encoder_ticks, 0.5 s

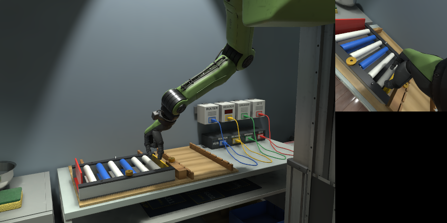R joints -37 44 103 -58 94, 247 -456 102, 0 7 -100, 43 -90 -6, 25, tips 15 19 125, 15 74 125, 6 44 74, -10 40 66. Torso joints 925. Base. Camera 438 504 437, -24 -95 -18, -97 25 -3
1632,2544,3214,1389,3121,25,15,19,125,15,74,125,6,44,74,-10,40,66,925,0,0,2048

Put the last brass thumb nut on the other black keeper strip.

1560,2584,3179,1330,3358,22,14,21,124,15,73,125,6,44,73,-10,40,67,925,0,0,2048
